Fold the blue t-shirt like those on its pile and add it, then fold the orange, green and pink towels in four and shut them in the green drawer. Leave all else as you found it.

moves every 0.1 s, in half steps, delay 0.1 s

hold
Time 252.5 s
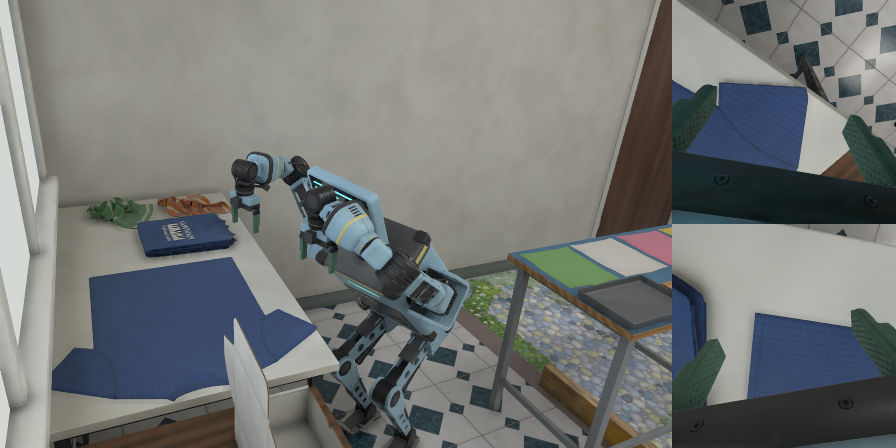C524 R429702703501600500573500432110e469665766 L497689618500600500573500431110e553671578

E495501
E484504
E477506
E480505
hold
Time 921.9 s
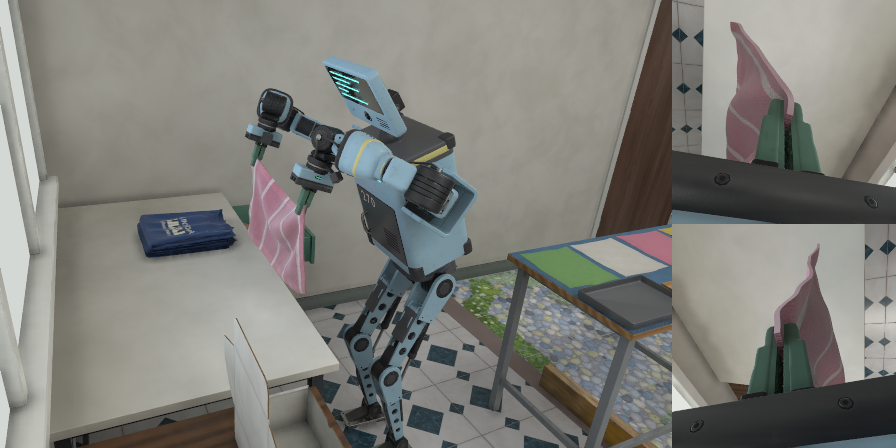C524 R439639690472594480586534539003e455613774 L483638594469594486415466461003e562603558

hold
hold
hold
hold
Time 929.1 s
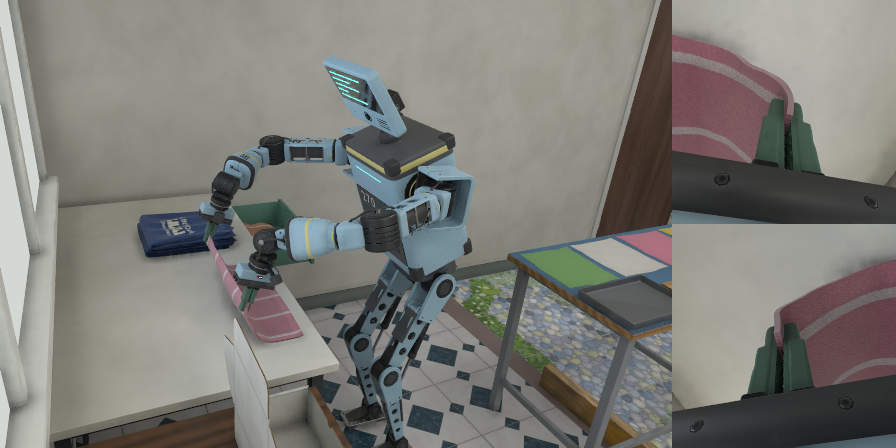C524 R400705676469594486586534539003e448641754 L446704574469594486415466461003e536634563

hold
hold
hold
hold
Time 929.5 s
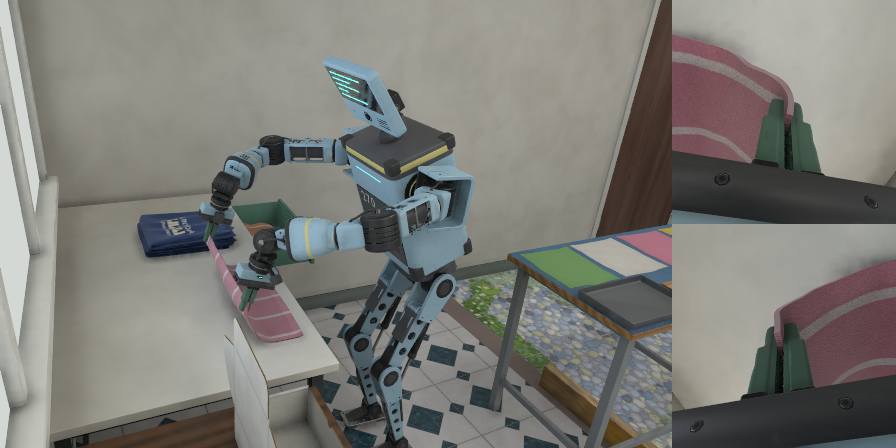C524 R400705676469594486586534539003e448641754 L446704574469594486415466461003e536634563

hold
hold
hold
hold
R507500503499502502500 L507500503
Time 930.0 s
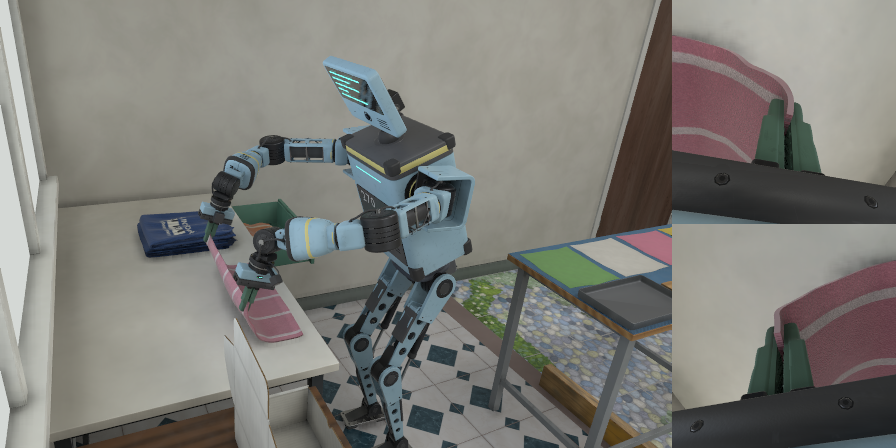C524 R400705676469594486586534539003e448641754 L446704574469594486415466461003e536634563

R516500508498502504500 L516500508499502502500e512490493
R525502512498500504500 L525500512497502505500
R531504515497500505500 L533500515497500505500
R534510516497500505500 L536506517497500505500
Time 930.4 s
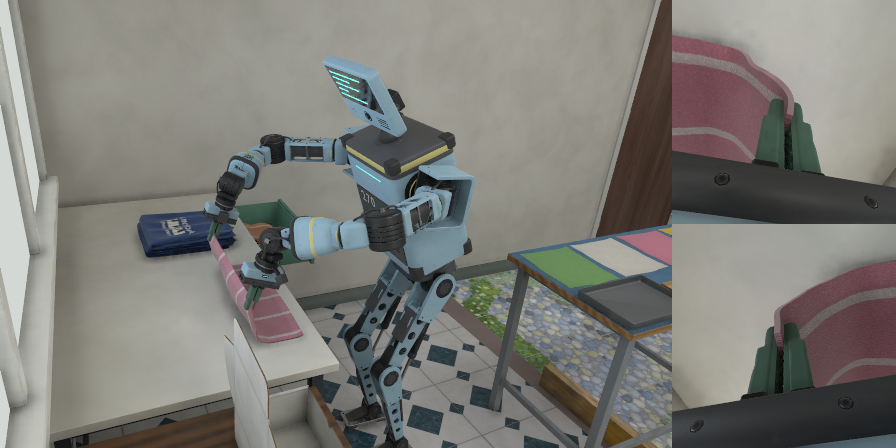C524 R404705678467593485585537538003e448641758 L450704576466593485415463462003e539632562

R535508514495500506500 L535506514497500507500
R533510514497500507500 L533508515497500507500
R533512515497500507500 L533510515497502505500
R531516515497500507500 L533514515497500507500
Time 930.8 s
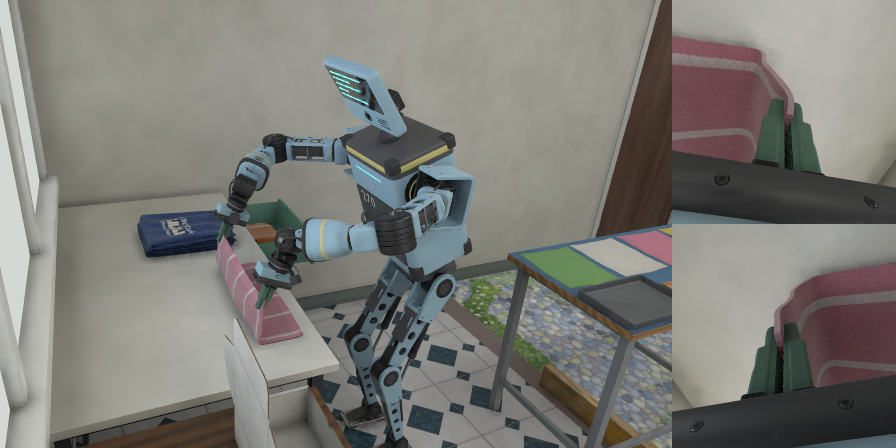C524 R412707681462591483583542537003e449643765 L458706580462591483417458462003e545633558

R529518514496500509500 L531516515495500511500e520504490
R527520513495500511500 L530520512495500511500
R527522513495502511500 L525522512496500509500
R525526512496502509500e507512514 L525526512496500509500
